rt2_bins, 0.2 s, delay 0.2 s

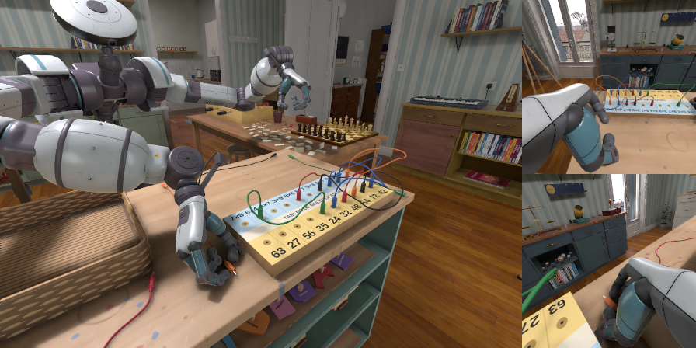R 934 -217 0, 61 21 -77, 31 -95 -2, 12, tips 24 35 133, 26 81 135, 8 54 93. L 761 332 224, 1 -47 -88, -100 -3 1, 11, tips 24 -36 134, 26 -81 135, 9 -54 93. Camera 1193 -467 372, -53 74 -41, 82 58 -2

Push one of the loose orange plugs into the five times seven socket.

0 128 128 128 128 128 128 238 128 131 128 128 125 128 128 128 128 128 128 128 128 128 128 231 128 128 128 128 128 128 128 128 128
